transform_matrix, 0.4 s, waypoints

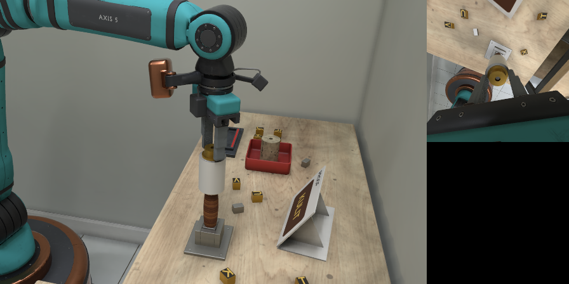R 635 -335 236, 0 0 -100, 29 -96 0, 42. Camera 510 -1026 614, 16 87 -46, 99 -16 3
matrix: 0.957 0.290 -0.004 0.635 0.290 -0.957 0.002 -0.335 -0.003 -0.003 -1.000 0.236; gripper: 0.042

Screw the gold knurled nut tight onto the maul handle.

matrix: 0.273 0.962 0.002 0.635 0.962 -0.273 0.001 -0.334 0.002 0.002 -1.000 0.236
